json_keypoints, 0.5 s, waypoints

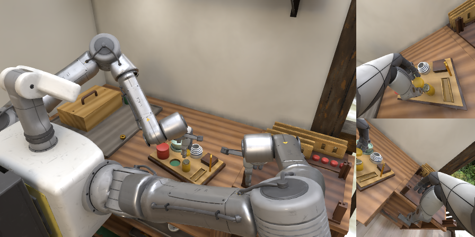R 446 -443 176, 0 0 -100, 100 9 0, 70, tips 12 8 134, 25 94 136, 6 94 135, -11 94 131. L 493 -175 130, 3 2 -100, -96 -28 -3, 28, tips 14 -26 134, 26 -69 136, 7 -70 135, -11 -46 60. Base. Camera -247 -572 866, 71 41 -57, 49 -87 -2
{"right": {"points": [445.8, -443.3, 295.8, 401.4, -447.4, 175.7, 490.7, -439.1, 175.9], "thumb": [11.6, 7.9, 133.9], "index": [24.7, 94.1, 135.7], "middle": [6.4, 93.5, 135.3], "ring": [-11.3, 94.2, 131.3]}, "left": {"points": [489.1, -176.6, 250.1, 469.8, -181.5, 129.4, 515.5, -168.1, 131.0], "thumb": [14.4, -25.6, 134.2], "index": [26.3, -69.0, 135.8], "middle": [7.0, -70.0, 135.4], "ring": [-10.7, -46.2, 59.9]}, "base": [0.0, 0.0, 0.000]}

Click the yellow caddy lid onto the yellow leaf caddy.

{"right": {"points": [446.0, -442.5, 296.0, 401.6, -446.6, 175.9, 491.0, -438.2, 176.1], "thumb": [11.4, 7.4, 133.8], "middle": [6.5, 93.4, 135.3], "ring": [-11.3, 94.4, 131.3]}, "left": {"points": [487.3, -179.2, 216.2, 475.2, -182.7, 95.7, 506.6, -173.4, 96.7], "thumb": [15.5, -39.9, 130.3], "index": [24.4, -60.7, 133.3], "middle": [6.1, -63.8, 133.4], "ring": [-10.6, -45.4, 60.5]}, "base": [-0.2, 0.1, 0.000]}
